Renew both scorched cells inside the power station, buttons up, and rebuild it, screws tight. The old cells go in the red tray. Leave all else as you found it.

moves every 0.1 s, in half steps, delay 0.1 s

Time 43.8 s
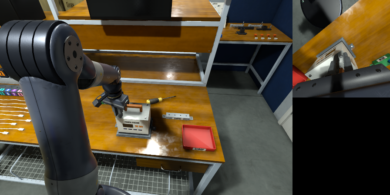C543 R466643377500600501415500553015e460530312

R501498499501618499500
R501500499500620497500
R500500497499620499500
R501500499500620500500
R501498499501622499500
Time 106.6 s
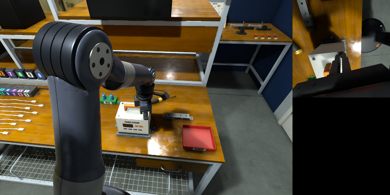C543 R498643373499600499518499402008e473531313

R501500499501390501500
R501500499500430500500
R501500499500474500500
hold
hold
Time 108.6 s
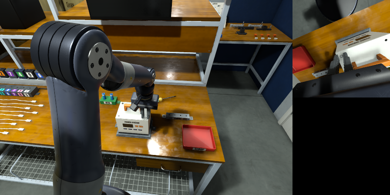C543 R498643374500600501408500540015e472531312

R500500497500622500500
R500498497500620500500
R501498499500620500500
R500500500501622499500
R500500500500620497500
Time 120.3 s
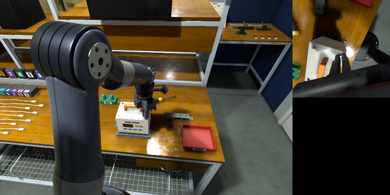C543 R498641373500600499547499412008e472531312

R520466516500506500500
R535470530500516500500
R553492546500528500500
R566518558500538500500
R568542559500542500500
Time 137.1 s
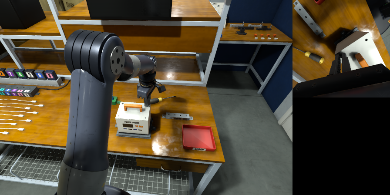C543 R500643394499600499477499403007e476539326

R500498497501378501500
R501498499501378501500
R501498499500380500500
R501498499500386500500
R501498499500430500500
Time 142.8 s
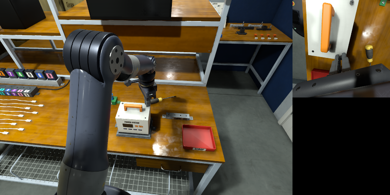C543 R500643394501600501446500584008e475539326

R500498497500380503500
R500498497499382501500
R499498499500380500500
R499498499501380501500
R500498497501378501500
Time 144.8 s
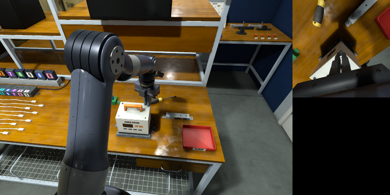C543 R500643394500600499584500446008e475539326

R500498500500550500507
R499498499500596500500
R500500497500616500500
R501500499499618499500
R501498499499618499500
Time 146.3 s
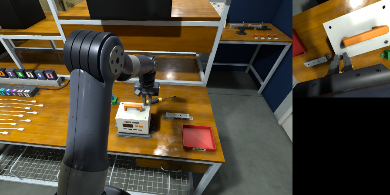C543 R500643394500600501404500526015e475539326

R500498497500622497500
R501500499501620499500
R501500499500618500500
R500498497500618500500
R500498497500622500500
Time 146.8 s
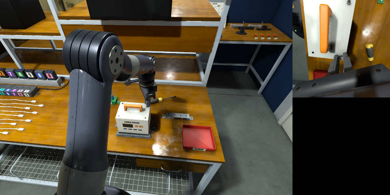C543 R500643394501600500492500600015e475539326

R500498497499620499500
R501500499499618499500
R500500500501618499500
R501498499501620499500
R500498497499620499500
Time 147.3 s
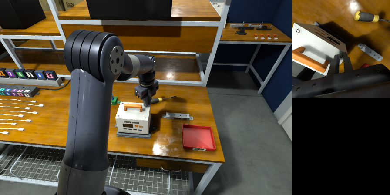C543 R500643394501600499586500551015e475539326

R500498497499612499500
R499500499501570499500
R500498497501526499500
R501498499500504500500
hold
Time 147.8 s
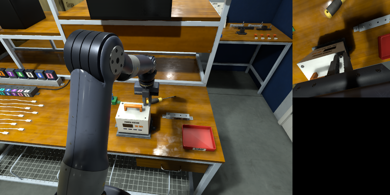C543 R500643393500600499599499487015e475539326

R499500499500500500485
hold
hold
R501498499
R501498499500490500500
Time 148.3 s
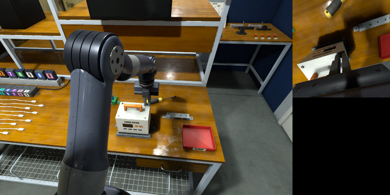C543 R500643394500600499599499487008e475539326

R501498499500450500500
R501498499501406501500
R501498499501384501500
R501498499501380501500
R501498499500382500500
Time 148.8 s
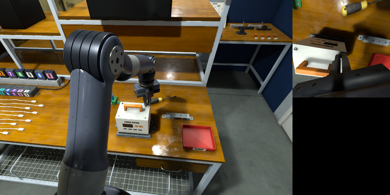C543 R500643394501600500584500554007e475539326

R501498499500380500500
R501498499500382500500
R501498499500382503500
R501498499500380503500
R501498499500380500500
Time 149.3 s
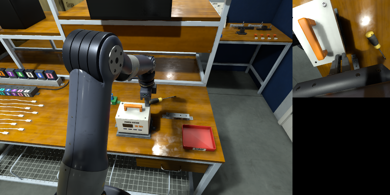C543 R500643394501600500499500600007e475539326

R500498497500378500500
R500498497501380501500
R500498497501380501500
R500498497500380500500
R500498497500378500500
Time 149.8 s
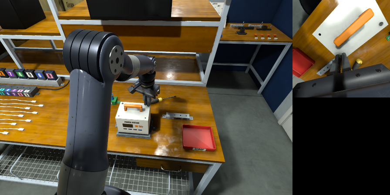C543 R500643394500600501405499532007e475539325

R500498497500380500500
R500498497500380500500
R500498497500380500500
R500498497499380501500
R500498497499382501500
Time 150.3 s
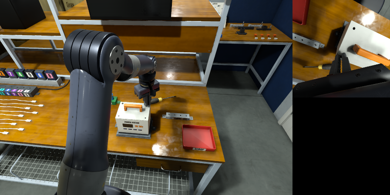C543 R500643394499600501430500429007e476539326

R500498497501378501500
R500498497501380501500
R501498499501382501500
R501498499500378500500
R501498499500380500500
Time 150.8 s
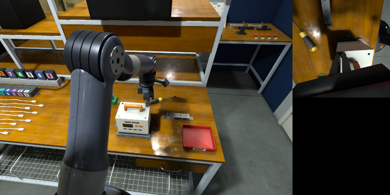C543 R500643394499600499533500406007e476539326

R501498499500386500500
R501498499501430501500
R501498499501476501500
R501498499500496500500
hold
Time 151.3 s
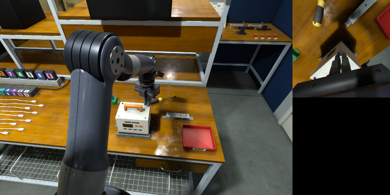C543 R500643394500600499584500445008e476539326

R501498499500508500510
R501498499500550500508
R499500499500594500500
R499500499499616499500
R500498497499620499500
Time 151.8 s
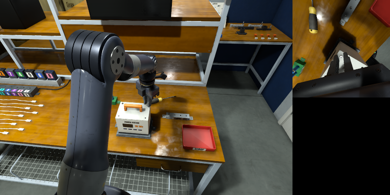C543 R500643394499600499550500413016e476539326

R500498497500620497500
R500498497501620499500
R500500500500620500500
R500500500500622500500
R501500499499620499500
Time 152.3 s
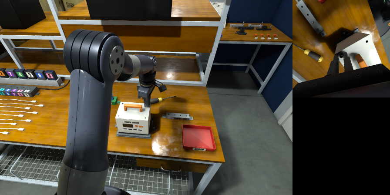C543 R500643394499600500444500417016e476539326

R500498497499620499500
R500498497500620500500
R499498499501618499500
R501498499500620500500
R501498499500620500500
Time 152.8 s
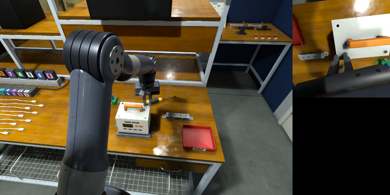C543 R500643394500600501400500504016e475539325

R501500499499622499500
R500500497499620499500
R500500497500622500500
R500498497501622499500
R500498497501620499500
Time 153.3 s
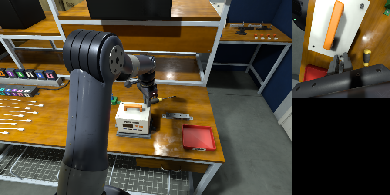C543 R500643394501600500471500596016e475539326

R499498499500620500500
R501498499500620500500
R501500499499620499500
R500500497499618499500
R499498499501622499500
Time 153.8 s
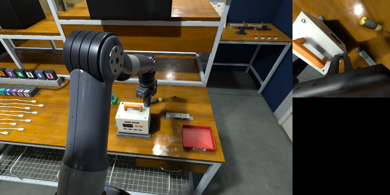C543 R500643394501600499573500568016e475539326

R501498499501620499500
R501498499500610500500
R500500497500570500500
R499498499500524500500
hold
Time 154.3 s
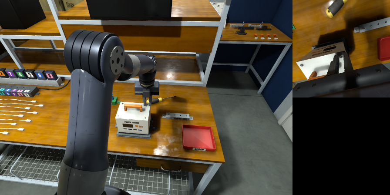C543 R500643393500600499599500488016e475539326

hold
R500500497500500500484
hold
hold
hold
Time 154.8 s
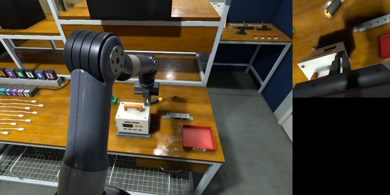C543 R500643394500600499599500487008e475539326

R501498499500490500500
R501498499500450500500
R501498499500406500500
R501498499501386501500
R501498499501380501500
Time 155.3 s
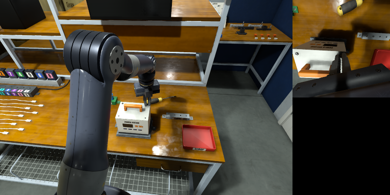C543 R500643394501600499590500544007e475539326

R501498499501380501500
R500498500500378500500
R500498500500382500500
R500498500500380503500
R500498497500380503500
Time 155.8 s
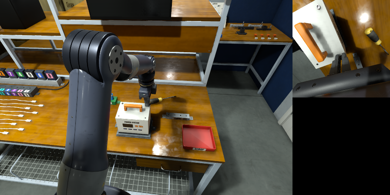C543 R500643394501600500510500600007e475539326

R500498497500380500500
R500498497500380500500
R500498497500382500500
R500498497499380501500
R500498497499378501500
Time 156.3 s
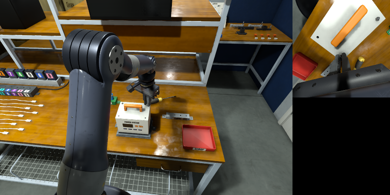C543 R500642394501600501415500552007e475539325

R500498497501382501500
R500498497501380501500
R500498497500378500500
R500498497500380500500
R500498497500382500500
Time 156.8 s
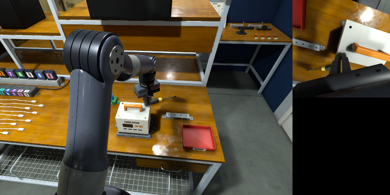C543 R500642394499600501422500437007e475539326

R500498497499380501500
R500498497499378501500
R500498497501380501500
R500498497501380501500
R500498497501380501500
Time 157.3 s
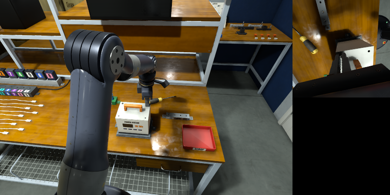C543 R500642394499600500523500403008e476539326

R501498499500380500500
R501498499500388500500
R501498499500428500500
hold
hold
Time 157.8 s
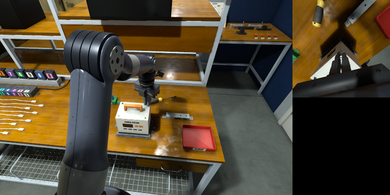C543 R500642394500600499584499446008e475539326

hold
R501498499500500500500
R501498499500508500510
R500498497500550500507
R500500497500594500500
R499500499500614500500
